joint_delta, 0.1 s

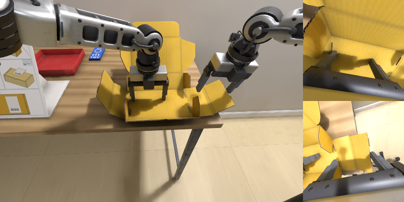R joints 110 53 -115 105 -82 68 -133, 464 -226 66, 14 12 -98, 3 -99 -12, 100. L joints 102 4 -117 74 -70 69 -116, 482 -7 15, 0 0 -100, 1 -100 0, 99. Torso joints 311. Base. Head -2 47. Camera 117 -2 384, 68 -3 -73, -4 -100 0

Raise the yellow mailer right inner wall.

R456536499481502459439499 L484484487482493501499501 T499 B500500500
